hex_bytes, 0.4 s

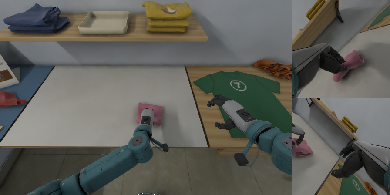R 250 414 271, -13 87 48, -23 -50 83, 59, tips 15 10 124, 21 84 125, 4 84 125. L 13 556 341, 4 87 49, -7 49 -87, 3, tips 13 -35 125, 20 -53 125, 5 -54 126. Base. Head 0 50. Camera 606, 0 76 65, 100 0 0

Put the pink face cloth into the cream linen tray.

80080080080080080060D8008008008008008008008008007EE6B36E889B7E77EDFFF800800800800800800800800800800800800800800
